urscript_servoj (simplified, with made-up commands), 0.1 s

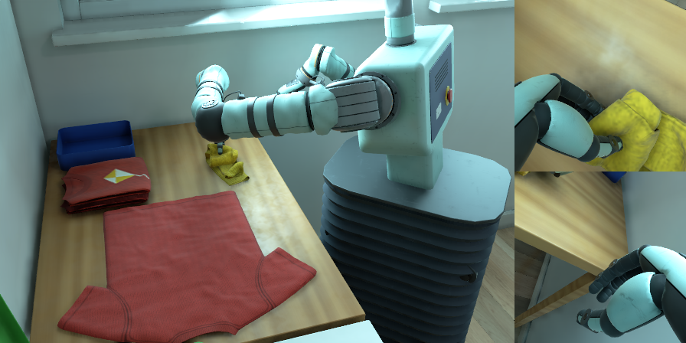R joints 29 37 -21 138 71 -119 73, 421 -152 845, 0 1 -100, 94 35 0, 19, tips 13 24 105, 18 56 105, 4 55 105. L joints 81 34 -67 80 113 -113 41, 508 101 810, -37 56 -74, -41 62 67, 13, tips 13 -26 105, 18 -51 106, 3 -51 105. Torso joints 183. Base. Camera -192 1156 1536, 41 -74 -53, -88 -48 0
right: servoj([0.5108, 0.6538, -0.3687, 2.4119, 1.2349, -2.0792, 1.2775])
right: rq_move(194)
right: set_thumb([0.013, 0.024, 0.105])
right: set_index([0.018, 0.056, 0.105])
right: set_middle([0.004, 0.055, 0.105])
left: servoj([1.4085, 0.5964, -1.1724, 1.3993, 1.9689, -1.9665, 0.7179])
left: rq_move(215)
left: set_thumb([0.013, -0.026, 0.105])
left: set_index([0.018, -0.051, 0.106])
left: set_middle([0.003, -0.051, 0.105])
set_torso([0.183])
set_base([0.000, 0.000, 0.0000])

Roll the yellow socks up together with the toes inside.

right: set_thumb([0.013, 0.023, 0.105])
right: set_index([0.018, 0.055, 0.105])
left: servoj([1.4157, 0.5883, -1.1858, 1.3842, 1.9840, -1.9834, 0.7244])
left: rq_move(253)
left: set_thumb([0.013, -0.036, 0.102])
left: set_index([0.018, -0.045, 0.103])
left: set_middle([0.004, -0.046, 0.104])
set_base([0.000, 0.000, 0.0001])
